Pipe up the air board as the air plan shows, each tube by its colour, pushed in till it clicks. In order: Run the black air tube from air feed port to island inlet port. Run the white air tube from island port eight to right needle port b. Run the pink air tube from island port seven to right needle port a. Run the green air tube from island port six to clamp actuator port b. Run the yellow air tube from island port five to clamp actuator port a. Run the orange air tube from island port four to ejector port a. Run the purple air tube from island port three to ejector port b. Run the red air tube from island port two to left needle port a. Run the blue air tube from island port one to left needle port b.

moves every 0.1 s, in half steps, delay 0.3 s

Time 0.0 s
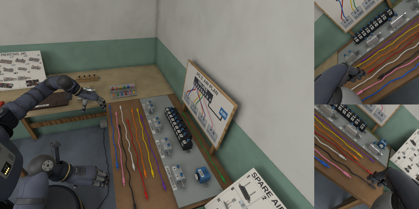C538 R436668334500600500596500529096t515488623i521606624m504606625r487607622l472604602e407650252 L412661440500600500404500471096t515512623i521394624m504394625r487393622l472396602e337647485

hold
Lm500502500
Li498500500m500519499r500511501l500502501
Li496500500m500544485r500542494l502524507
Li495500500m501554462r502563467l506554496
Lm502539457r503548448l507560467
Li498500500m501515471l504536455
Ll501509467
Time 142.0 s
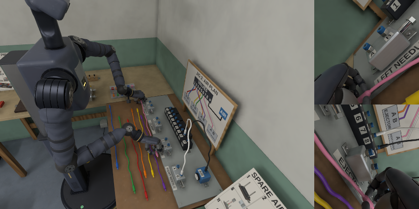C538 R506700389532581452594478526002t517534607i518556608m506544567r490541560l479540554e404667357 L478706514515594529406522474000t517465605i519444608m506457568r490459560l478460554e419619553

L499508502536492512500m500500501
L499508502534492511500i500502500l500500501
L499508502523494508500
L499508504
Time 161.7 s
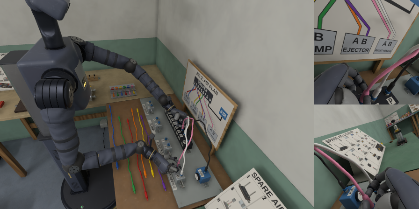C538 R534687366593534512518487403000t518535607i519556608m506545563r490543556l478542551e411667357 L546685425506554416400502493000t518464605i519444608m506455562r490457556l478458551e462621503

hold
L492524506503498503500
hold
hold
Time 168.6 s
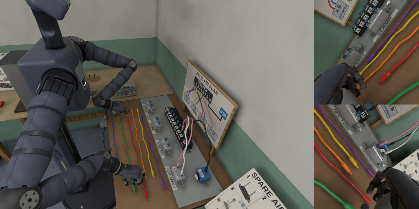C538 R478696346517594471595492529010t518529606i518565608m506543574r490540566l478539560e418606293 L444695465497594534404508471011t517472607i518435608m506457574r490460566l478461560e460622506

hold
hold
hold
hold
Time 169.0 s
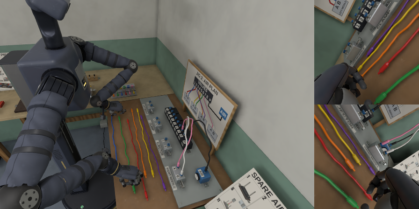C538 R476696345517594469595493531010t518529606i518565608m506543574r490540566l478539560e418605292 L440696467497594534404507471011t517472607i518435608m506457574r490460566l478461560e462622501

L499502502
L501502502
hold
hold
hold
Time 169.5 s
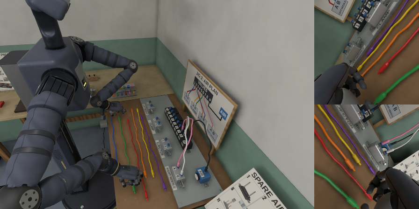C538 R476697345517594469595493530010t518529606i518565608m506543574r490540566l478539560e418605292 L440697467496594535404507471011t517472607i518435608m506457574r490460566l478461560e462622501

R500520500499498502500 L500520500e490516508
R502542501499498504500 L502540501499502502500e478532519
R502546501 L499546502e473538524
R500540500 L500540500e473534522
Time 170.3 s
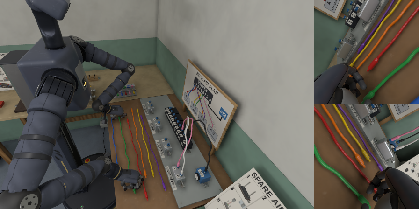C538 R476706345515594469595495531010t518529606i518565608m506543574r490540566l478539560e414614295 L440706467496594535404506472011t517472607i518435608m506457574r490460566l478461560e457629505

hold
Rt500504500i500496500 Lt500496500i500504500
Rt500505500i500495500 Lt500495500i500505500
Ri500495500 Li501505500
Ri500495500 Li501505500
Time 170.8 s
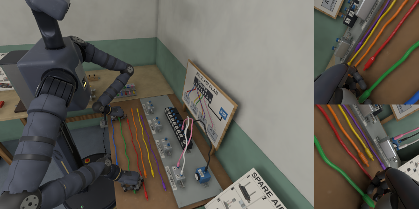C538 R477708345516594469595495531010t517529606i518565608m506543574r490540566l478539560e412617296 L440708467495594535404506472011t517471606i518435608m506457574r490460566l478461560e455631506

Rt500501500i501495500 Li501505500
Rt500502500i501495500 Lt500498500i500505500
Rt500499499i500499499 Lt501501500i500501500
Rt500502498i500498498m500500498r500501499l501500498 Lt501499499i500502499m500500499r500500499l501500499
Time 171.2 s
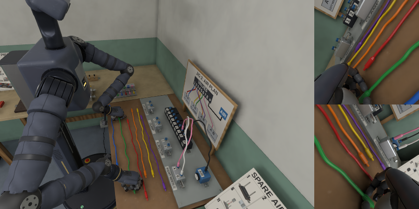C538 R477708345516594469595495531002t517534606i518559608m506543574r490540566l478539560e412617296 L440708467495594535404506472003t517467606i519441608m506457574r490460566l478461560e455631506

Rt501505497i501496497m500500497r500500497 Lt501496497i501504497m500500497r500500497l501500497
Rm500500497l501500497 Lt501495497i501505497
R499500502t501503499m500500497r500500497 Lt500497498i500504498m500500497r500500497l501500497
Rt500501500i500497499m500500497r500500497l500500497 Lt500497500i500503499m500500497r500500497
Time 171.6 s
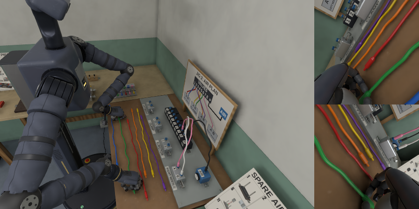C538 R477708345515594469595495531001t517534605i519557607m506544573r490540565l479539559e412617296 L440708467495594535404506472002t517467606i519443608m506457573r490460566l479461559e455631506

Rm500500497r500500497 Lt500498500m500500497l500500498
Rm500500497r500501498l500501498 Lm500500497r500499498l500499498
Lt500498499m500499498r500499498
hold
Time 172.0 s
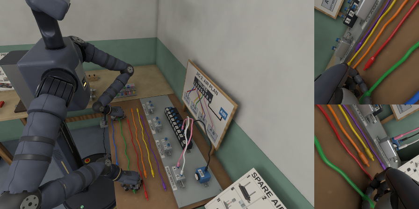C538 R477708345516594469595495531001t518534606i519557608m506544569r491540561l479539555e412617296 L440708467496594535404506472001t517466606i518443608m506457569r490460562l479461556e455631506

hold
R500502500
hold
Rt500502499r499501500
Ri501496499r499501499
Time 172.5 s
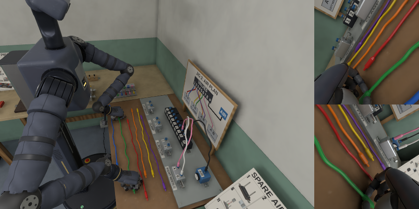C538 R477708345516594469595495531001t518534606i518557608m506544566r491541560l479540554e412617296 L440708467496594535404506472001t517466606i518443608m506456567r490459560l479460554e455631506

Rt501503498i501496498m500501499l500501499
Rt501504498i501495498m500501498r500501498l500501498
R502490501m500501498r500501498 L502488501
R504466501m500500498r500501498l500501498 L504464501r500499500e500492516
R518448511t500503499i500496498 L516446510m500500501e504476530
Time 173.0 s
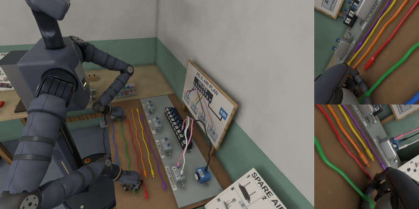C538 R477708345516594469595495531001t518535606i519557608m506544566r490542559l478541553e412617296 L440708467496594535404506472001t517466606i518443608m506456567r490459560l479460554e455631506

R540442529501502496500t500501500i500498499l501500500 L536440526501500496500l500500501
R562454546502504492500m500500502r500499502l501499502 L557446542502500492500
R577474558503504490500m500500503 L570460554503500490500
R584488564503502488500m500500503r500499502l500499502 L575472560504502486500e505430551
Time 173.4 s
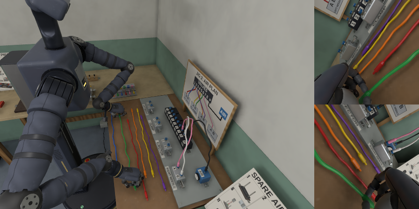C538 R479701347516594469595494531001t518534606i518557608m507545563r490543557l478542551e415613294 L443700469496594534404506472001t517466606i518443608m506456567r490459560l479460554e455629510

R586496565504502486500r500500502 L576480562504502485500e502432546
R584502564504502486500t500502499r500500501 L574490562504502486500e485452554
R583508562503502488500t500503498i501497498 L575498560503500490500e463478569
R571518552503502490500m500500499r500500499 L567512551502500492500e452506564
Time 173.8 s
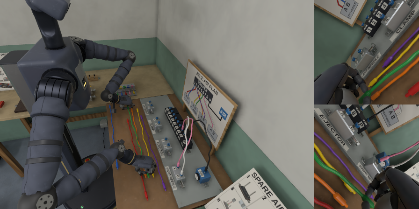C538 R494696358521593471595488529002t518534606i518557608m507544566r490542559l479541553e418627301 L456692479503593536405513473001t517466606i518443608m507456568r490459560l478460555e457615521

R552532539t500504498i501496498r500501498l500501499 L550530538e453528545
R532540521m500500498r500501498l500501498 L532540521e460540526
R517540507m500500498r500501498 L516540509i501504498l500500499e470540513
R506532500i500495498m500501498r500501498 L506530502t500497499m500500499r500500499e480532505
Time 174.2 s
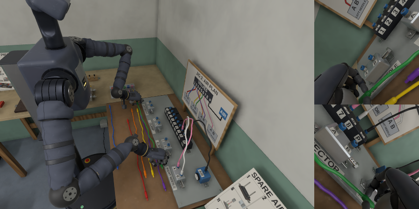C538 R513699372528592472594479527001t518534606i519557608m507544566r490542559l478540554e425644315 L473693493510592539406521474001t517466606i518443608m507456568r490458560l478460555e451609534

Rt500503499i500496498m500500499 L500514500t500498499m500500498l500499498
Rt500501500i500497499m500500501r500499501l501500501 L500504500i500503499m500500499l501500499
Rt501502500m500499503r500499502 Lt499499499m500500501l501500501
Rl501499502 Lr500500501
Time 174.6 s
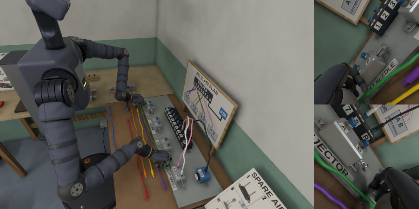C538 R516706374529592472594479527001t517535605i519557608m507545564r490543557l478541552e427649321 L477700495510592539406522474001t517466606i519443608m507456567r490459559l478460554e444617537

Rt501503499i501496498m500500501
R498504499m500500499l500500499
Rt501504499i501495498r500500499 L501500498
Rm500501498r499501498
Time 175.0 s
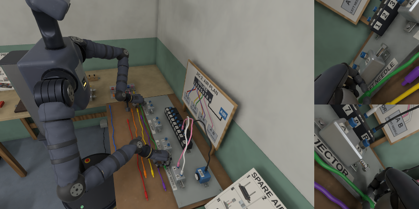C538 R516705374529592473594478527001t517534606i518557608m507544566r490542559l479541553e427649321 L477700495511592539406522474001t517466606i518443608m507456567r490459560l479460554e444617537

Rm500501498l500501499
Rr500501498l500501499
hold
hold
R500506500t501502499i501496498r500499500
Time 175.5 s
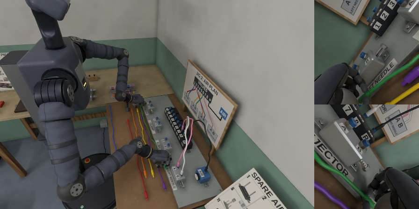C538 R516706374529592473594478527001t518535606i519557608m507545564r490543557l479541552e427649321 L477700495511592539406522474001t517466606i518443608m507456567r490459560l479460554e444617537

R500508500498502499500i500497499m500499501r500499502l501499501
R500508500488504497500t501501500m500499503l501499502
R500510500478504496500i500498499m500499503r500499503l500499503
R500510500474506495500m500500503r500499503
R500510500472506495500i500498500m500500503l500499502
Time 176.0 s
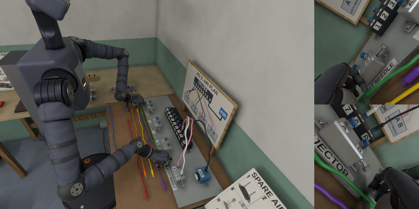C538 R516706374529591471594478526001t518535605i519557608m507544564r490542557l479541552e427650322 L477700495511592539406522474001t517466606i518443608m507456567r490459560l479460554e444617537

R500508500472506495500r500500502e508516531
R500510500475506493500m500500502l501500502e509514527
R501510498485504496500e505510520
R499510498494502500500t500501500m500500501r500499501
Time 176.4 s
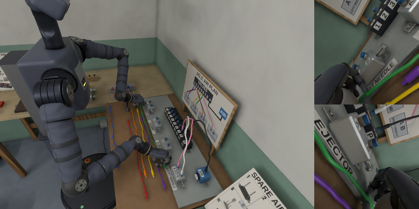C538 R516705374532583454594478527001t517534606i519557607m507544568r490541561l478540555e427654327 L477700495511592539406522474001t517466606i518443608m507456567r490459560l479460554e444617537

Rm500500501
Ri500498500
R498508499t501502500 L501500502
R498506514t501504499i501495499m500500499r500501499l500500499 L502498515e481502518
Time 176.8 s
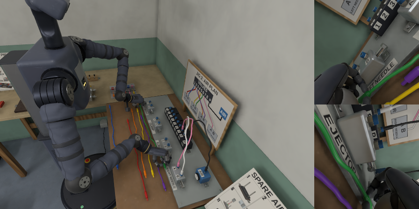C538 R516705374534577446594478527001t517534606i519557607m507544570r490541562l479540556e428656331 L477700495511592539406522474001t517466606i518443608m507456567r490459560l479460554e444617537

R494500529t501505498m500500497r500500497l500500498 L504498532e464502534
R477484539r500500497 L500498546
R462466541i501495498m500500497r500500497l500501498 L496500553e458490540
R454456541500500500500m500500497r500501497l500501498 L496500553t501499500i501503498e452492541
R455462537l500501498 L495502548
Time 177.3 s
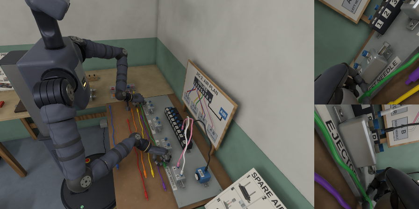C538 R516705377533577446594478526001t517534606i519557608m507544569r490541561l479540555e429657333 L477700498511592539406522474001t517466606i518443608m507456567r490459560l479460554e440617540

R470480533m500501498r499501498l500501498 L499510543
R488500530r499501499 L505518535
R501518519t500503499i500496498 L509526521
R506524508t500502499i500497499m500500501r500500501l501499501 L508526508
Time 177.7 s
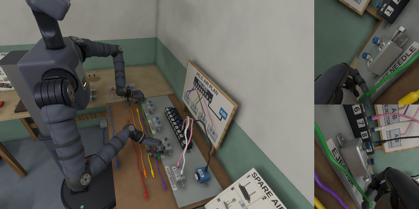C538 R507697385533577446594479527001t518534606i519556608m507544565r490541558l478541553e426659336 L476700509510592539406522474001t517466606i519443608m507456567r490459560l479460554e431615548

R504516501m500500502r500500502l501499502 L504516501
R500506500502500501500m500499503r500500503
Rl500499502
R500500500 Lt500498499i500504498
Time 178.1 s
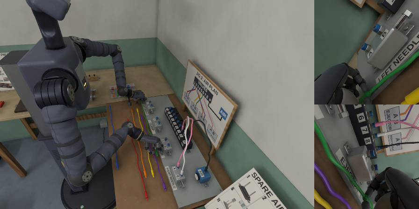C538 R506699390533577446594479526002t518534606i518556608m507545564r490542557l478542552e425661340 L477705514510592539406522474002t517466607i519443608m507456567r490459560l479460554e429616549

Lt500499500i500503499
L501504498
L500506500502500501500
L500506500512498503500
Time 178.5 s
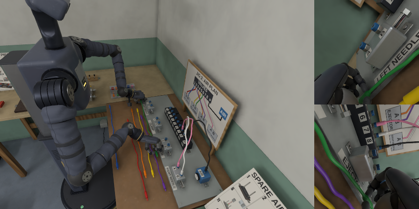C538 R506700390533578446594479526001t518534606i518557609m507544567r490542560l478540554e425661340 L477705514511592539406522474001t517466606i519443608m507456567r490459560l479460554e429616549

L501508498523494506500m500501501r500500501
L501508498528492510500l500500501e540522461
L501506498530494510500t501500500i500502500m500500501e540520459
L500506500531494508500m500500501r500500501l500501501
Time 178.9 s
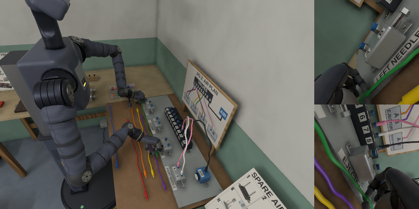C538 R506700390533578446594479526001t518534606i518557609m507544567r490542560l478540555e425661340 L478706514510590542406522474001t517466606i519443608m507456567r490459560l479460554e430617548

L500508500529494508500m500500502
L499508502517496507500r500501501
L499506502507498504500l501500501
Li500502500r500500501
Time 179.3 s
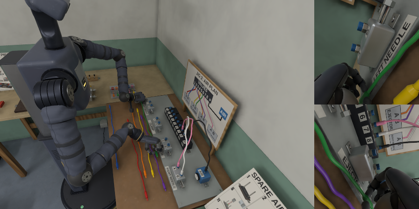C538 R506700390533578446594479526001t518534606i518557609m507544567r490542560l478540555e425661340 L477705514502580560406522474001t517466606i519443607m507456569r490459561l478460555e438621540

hold
Rt501503499i501496498m500500501r500499501 Lt501497499i501503499m500500501
R502496501t501506497i501493496r500499500 L499504502t501491496i501508496m499500500
R502494501t501509495i502491494m500501499r500500498l501501499 L499498502t502484491i503514492m500500498r500500498l500500498
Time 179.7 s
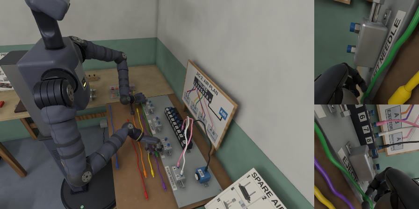C538 R506700390533578446594479526001t518534606i518557609m507544567r490542560l478540555e425661340 L477705514499575566406522474001t517466606i519443607m507457570r490459562l479460556e440623537

R500490500506500502500t501510495m500500497l501501498 L499488504494500498500t503481489i504518489m500500497r500500497
R500486500515500504500i502491495m500500497r500501497 L499476502485500496500t503483491i504517490m500500497l500500498
R499484498523502506500m500501497l500501498 L502464499477500494500t502487494i503513493m500500497r499500497l500499498
R499482498529502508500t501510496r500501498e499486475 L503458495471500492500t502492496i502509495m500500497l500499498e477458539
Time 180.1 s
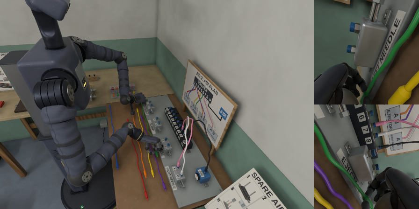C538 R506700390533578446594479526001t518534606i519556608m507544567r490541560l478540554e425661340 L477705514499575566406522474000t517465606i519443607m506457570r490459562l479460556e440623537

R499482502533502509500e497484472 L509458488467502491500m500500497r500499497l500499498
R500482506535502507500e494486476 L513464483465502491500t501491496l500499498
R497484510535502507500 L516466479465502491500m500499498
R497486512535502507500 L516468478465502491500r500499499l500499499
